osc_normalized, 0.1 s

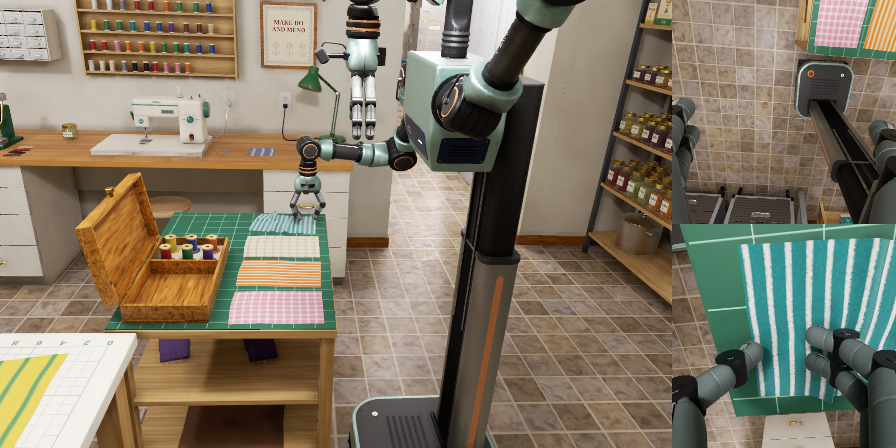R 383 -372 894, 0 0 -100, 100 -6 0, 31, tips 0 -25 145, 12 24 146, -12 24 146. L 314 326 1371, 0 0 -100, 0 -100 0, 126, tips 0 75 145, 12 -74 147, -12 -74 147. Base. Camera 438 1290 1582, -9 -91 -40, -100 8 3

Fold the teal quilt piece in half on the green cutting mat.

[-0.015, -0.001, -0.026, 0.000, 0.000, 0.000, 0.40, 0.000, 0.000, 0.000, 0.000, 0.000, 0.000, 0.000, 0.000, 0.000, 0.000, 0.000, 0.000, 0.000, 0.000, 0.000, -1.00, 0.000, 0.000, 0.000, 0.000, 0.000, 0.000, 0.000, 0.000, 0.000, 0.000, 0.000, 0.000]
